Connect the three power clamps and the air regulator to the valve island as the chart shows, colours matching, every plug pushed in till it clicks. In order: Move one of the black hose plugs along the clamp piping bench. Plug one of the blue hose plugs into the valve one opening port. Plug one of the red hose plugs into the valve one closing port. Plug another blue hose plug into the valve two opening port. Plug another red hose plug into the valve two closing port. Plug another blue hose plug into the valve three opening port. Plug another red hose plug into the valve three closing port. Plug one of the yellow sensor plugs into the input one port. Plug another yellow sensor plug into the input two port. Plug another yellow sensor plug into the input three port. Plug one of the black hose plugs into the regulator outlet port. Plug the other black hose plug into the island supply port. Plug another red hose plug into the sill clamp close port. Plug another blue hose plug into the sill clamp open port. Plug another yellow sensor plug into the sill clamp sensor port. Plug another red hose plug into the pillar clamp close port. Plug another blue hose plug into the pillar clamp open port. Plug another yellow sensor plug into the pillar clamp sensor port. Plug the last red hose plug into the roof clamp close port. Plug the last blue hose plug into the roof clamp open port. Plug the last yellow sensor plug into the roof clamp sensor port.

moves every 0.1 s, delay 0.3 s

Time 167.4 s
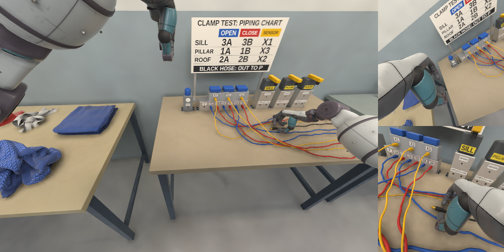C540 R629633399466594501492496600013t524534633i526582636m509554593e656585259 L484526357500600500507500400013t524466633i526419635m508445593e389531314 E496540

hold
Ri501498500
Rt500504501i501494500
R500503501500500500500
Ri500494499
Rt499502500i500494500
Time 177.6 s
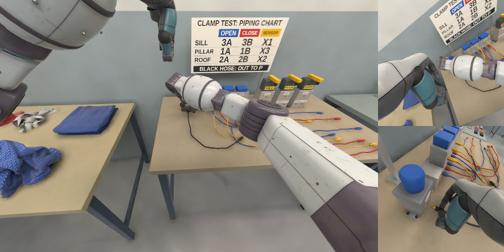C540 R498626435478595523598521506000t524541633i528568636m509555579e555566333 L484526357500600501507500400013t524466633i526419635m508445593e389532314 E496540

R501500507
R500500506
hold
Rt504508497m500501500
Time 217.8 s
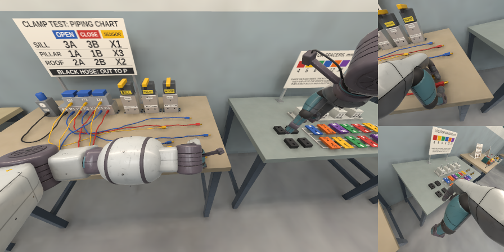C540 R589570335482598513583507555060t522503653i521613654m509554592e668538246 L514633348532594513526504404012t524465633i526419635m508446593e388586304 E496540

Lt500497500i500505500
Li500505500
Lt500498500
Lt500497500i500505500
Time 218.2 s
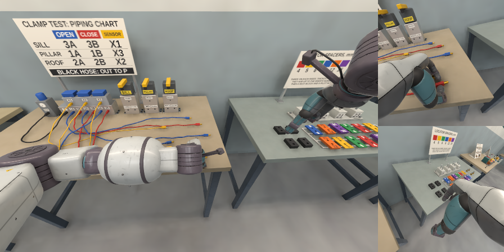C540 R589570335482598513583507555060t522503653i521613654m509554592e668538246 L514633348532594513526504404007t524462633i526423635m508446593e388586304 E496540

Lt500496500i500505500
Lt500496500
Lt500500499i500501499m500500499
Lt501498498i501503498m501500497
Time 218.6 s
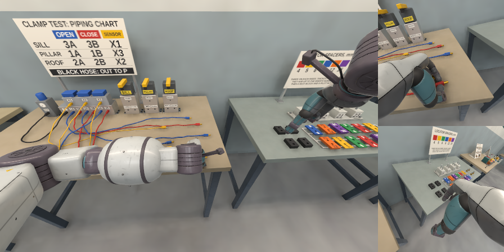C540 R589570335482598513583507555060t522503653i521613654m509554592e668538246 L514633348532594513526504404002t524459633i527427635m508446593e388586304 E496540

Lm501500496
Lt501496499i501504499m500500496
Lt500496499m500500496
Li500504498m500500496
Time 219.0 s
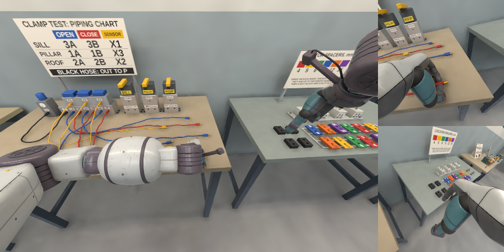C540 R589570335482598513583507555060t522503653i521613654m509554592e668538246 L514633348532594513526504404001t524458633i527429635m508446592e388586304 E496540

Lt500495498i500505498m500500496
Lt500494498m500500496
Lt500493497i501506497m500500497
Li501507497m500500497
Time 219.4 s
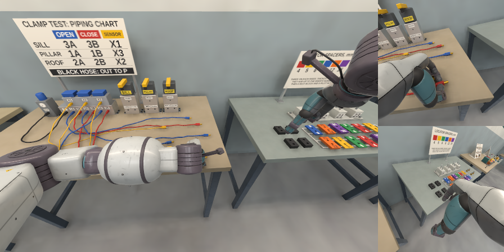C540 R589570335482598513583507555060t522503653i521613654m509554592e668538246 L514633348532594513526504404000t524458633i527430635m509446587e388586304 E496540

L499497502
L497490504499499500500t501492497i502508496m500499497
L492482511499497500500t501493497i502507496m500499497
L484478521499494499500t500496498i501505497e493485502
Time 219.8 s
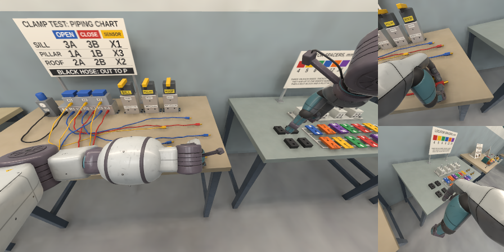C540 R589570335482598513583507555060t522503653i521613654m509554592e668538246 L514633348532594513526504404000t524457633i527430635m509445583e388586304 E496540

L476480530498490498500i500504498e489484500
L470483537497487498500e489487498
L466487540496485498500m500500501e490490497
L464490540496484498500e491492497
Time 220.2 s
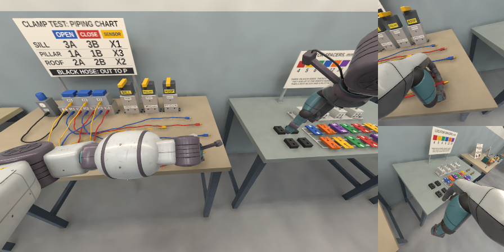C540 R589570335482598513583507555060t522503653i521613654m509554592e668538246 L510627353532594513530503405000t524457633i528430636m509444579e386583304 E496540

L462492539496484497500e491494496
L461493538497483497500e492495496
L459495536497482498500e493495497
L459496533496481498500e494496497
